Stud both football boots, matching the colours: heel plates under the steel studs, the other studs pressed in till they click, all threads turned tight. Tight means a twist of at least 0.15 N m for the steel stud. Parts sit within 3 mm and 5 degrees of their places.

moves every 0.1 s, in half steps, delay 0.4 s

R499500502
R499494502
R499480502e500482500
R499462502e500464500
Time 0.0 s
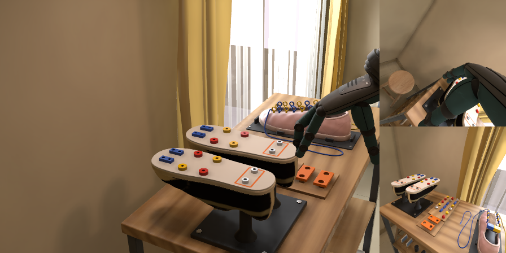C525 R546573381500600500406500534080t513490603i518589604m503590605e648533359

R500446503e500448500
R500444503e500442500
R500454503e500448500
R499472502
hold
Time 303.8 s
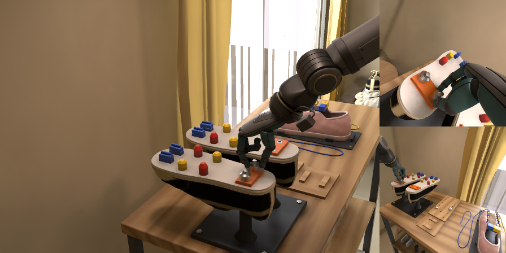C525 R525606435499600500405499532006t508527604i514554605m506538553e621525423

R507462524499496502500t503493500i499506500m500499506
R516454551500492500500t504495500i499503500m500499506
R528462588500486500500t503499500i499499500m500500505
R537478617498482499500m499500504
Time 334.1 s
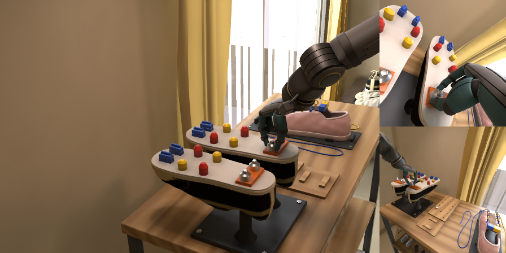C525 R537606454500600498452502588007t515526604i515554606m506537553e623524423

R502500501501630498500t501509497i500491497
R502500501501592498500t500501500i500501500
R502498501501526498500t500499500i500501500
R504498502500454500500t501499500i501502500
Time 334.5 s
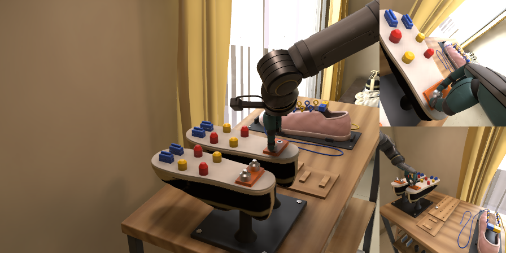C525 R537606454500600499531501595007t515525604i515553605m506537553e607530424

R504498502500396500500t501498500i501502500
R504498502500362500500i500503500
R502498501500350500500t500497500i500503500
R502498501500346500500
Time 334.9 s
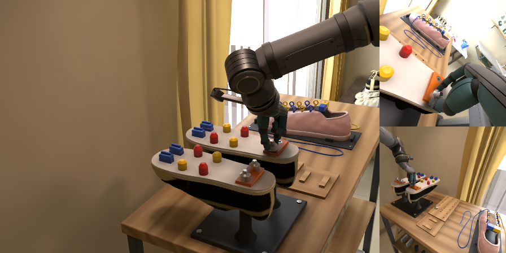C525 R537606454500600500570500572010t514523604i515555606m506537553e595539426

R501500498500346500500
R503500499500348500500t499499500i499501500m500499504
R501500498499360502500t498499500i498501500m500499506
R500498500499382502500m500499507
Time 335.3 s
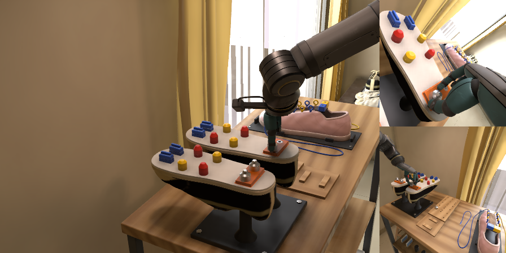C525 R537606455500600500507500600014t515521604i516558605m506537553e608530424

R499496502501404503500i498501500m499500505
R498496504501416503500
R498496504501422503500m500500502
R499498506502422501500
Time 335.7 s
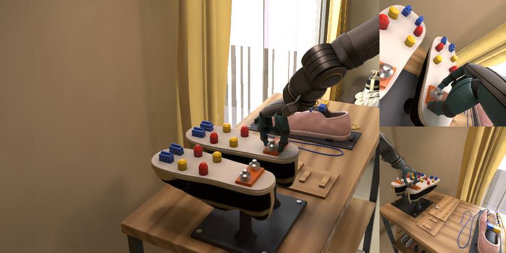C525 R538606454501600499433502574015t514519604i514559605m506536557e624524423

R498498504502420501500
R498498504499418502500
R497498501499404502500
R497498501499382502500
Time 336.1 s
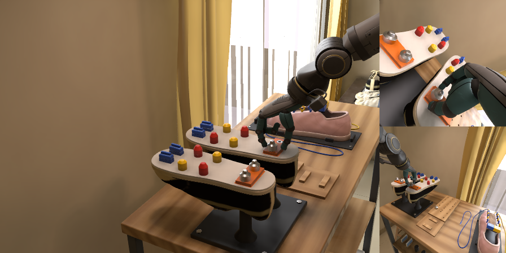C525 R538606454501600499407501537016t514519604i513560605m505536561e628523424

R496498500499362502500
R497498501498350504500
R499498502496346503500t499500500e428558597
R501500503497346501500i500499500m500501501
